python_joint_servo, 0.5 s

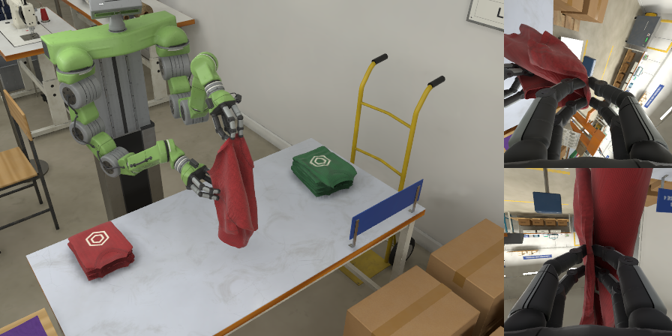R joints -22 -4 41 87 154 59 83, 680 10 319, 94 24 -27, -24 97 0, 0, tips 19 -4 148, 18 11 148, -18 8 148, -18 -8 148. L joints -14 36 59 56 128 127 -26, 702 72 530, 76 -7 -64, 64 20 74, 0, tips 19 5 147, 18 -10 146, -18 -8 146, -18 8 148. Torso joints 739. Base. Camera 1811 -664 1322, -67 48 -57, 59 81 -1
right.servo_j([-0.389, -0.062, 0.707, 1.524, 2.689, 1.021, 1.453])
right.gripper.move(0.000)
right.move_thumb(0.019, -0.004, 0.148)
right.move_index(0.018, 0.011, 0.148)
right.move_middle(-0.018, 0.008, 0.148)
right.move_ring(-0.018, -0.008, 0.148)
left.servo_j([-0.246, 0.636, 1.033, 0.976, 2.235, 2.221, -0.454])
left.gripper.move(0.000)
left.move_thumb(0.019, 0.005, 0.147)
left.move_index(0.018, -0.010, 0.146)
left.move_middle(-0.018, -0.008, 0.146)
left.move_ring(-0.018, 0.008, 0.148)
torso.move(0.739)
base.move(0.000, 0.000, 0.000)

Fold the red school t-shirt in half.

right.servo_j([-0.329, -0.054, 0.705, 1.516, 2.764, 1.011, 1.393])
right.move_thumb(0.019, 0.030, 0.123)
right.move_index(0.018, -0.036, 0.112)
right.move_middle(-0.018, -0.038, 0.112)
right.move_ring(-0.018, 0.038, 0.111)
left.servo_j([-0.287, 0.690, 0.976, 0.947, 2.235, 2.172, -0.398])
left.move_thumb(0.019, -0.028, 0.124)
left.move_index(0.018, 0.033, 0.115)
left.move_middle(-0.018, 0.036, 0.114)
left.move_ring(-0.018, -0.039, 0.111)
base.move(-0.010, 0.021, 0.000)
